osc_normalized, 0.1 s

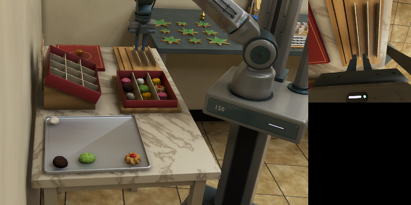R -75 -528 73, 0 1 -100, -63 78 0, 18. Base. Camera 1488 283 755, -80 -37 -47, -46 88 10

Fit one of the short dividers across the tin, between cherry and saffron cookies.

[-0.042, -0.035, 0.001, 0.000, 0.000, 0.000, 0.67, 0.000, 0.000, 0.000]
